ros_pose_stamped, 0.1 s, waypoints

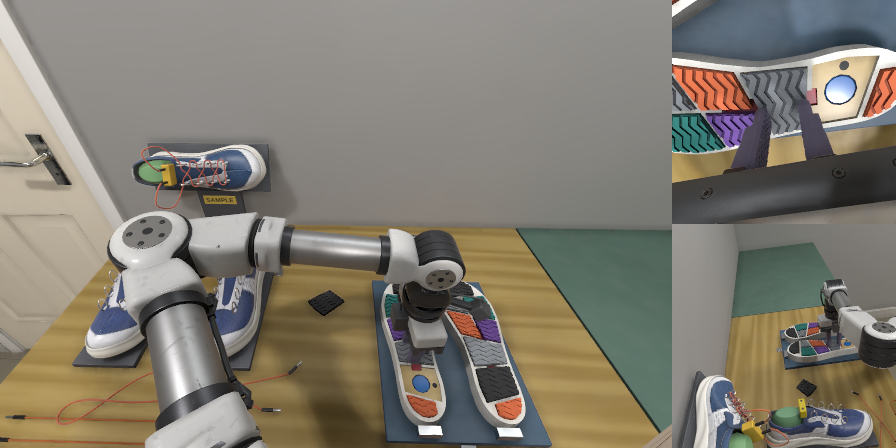R 459 -278 857, 0 -1 -100, -94 35 0, 28. Base. Camera 247 -33 1373, 72 -32 -62, -40 -91 0
pose: {position: {x: 0.4594, y: -0.2778, z: 0.8566}, orientation: {x: 0.568, y: -0.823, z: 0.003, w: 0.002}}
gripper: {position: 0.0277}
base: {forward: 0.0000, left: 0.0000, turn_left: 0.000}

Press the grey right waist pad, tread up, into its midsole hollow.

pose: {position: {x: 0.4594, y: -0.2779, z: 0.8406}, orientation: {x: 0.568, y: -0.823, z: -0.003, w: -0.003}}
base: {forward: 0.0003, left: 0.0007, turn_left: 0.000}
